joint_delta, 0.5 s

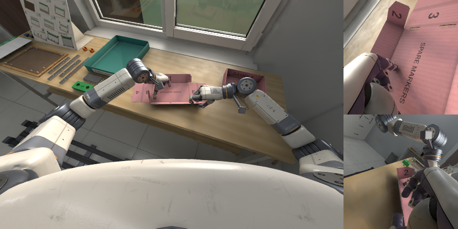R joints 25 49 -35 106 -65 59 113, 442 -111 41, 2 53 -85, 2 85 53, 17, tips 17 25 106, 17 69 107, 6 44 74, -10 40 66, -21 39 60. L joints 51 31 -59 102 48 -68 17, 558 51 11, 1 0 -100, -75 67 0, 75, tips 15 15 121, 15 -106 123, 6 -43 75, -10 -40 66, -22 -39 59. Torso joints 552. Base. Head 0 60. Camera 112 0 517, 50 0 -87, 0 -100 0

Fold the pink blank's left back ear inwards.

R574441472415489532505499t500500500i500499500m500500501r500500500l500500500 L487500494491492517496485t503493502i502502501m500500500r500500501l500500501 T499 B500500500
